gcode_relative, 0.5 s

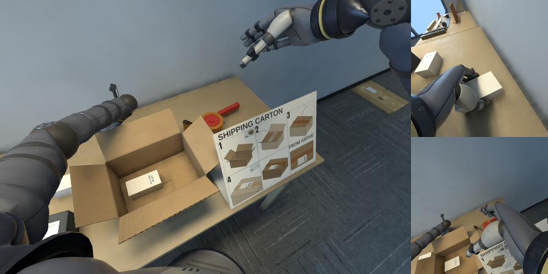R 511 10 496, -8 74 -66, 100 3 -9, 96, tips 15 -12 123, 21 106 124, 4 106 125, -13 107 122, -28 104 102. L 574 550 34, 29 29 -91, 70 -71 0, 50, tips 17 -17 124, 21 -83 125, 4 -81 125, -13 -80 122, -28 -87 110. Base. Head 12 53. Camera 123 15 693, 59 12 -80, 20 -98 0

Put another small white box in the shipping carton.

T2 G91 G1 X0.2 Y-0.1 Z25.4 A0.0 B0.0 C0.0 S34.7
T2 M100 (thumb) -0.5 -2.1 -0.8
T2 M100 (ring) -0.1 0.2 -0.7
T2 M100 (little) 0.2 -2.2 -0.2
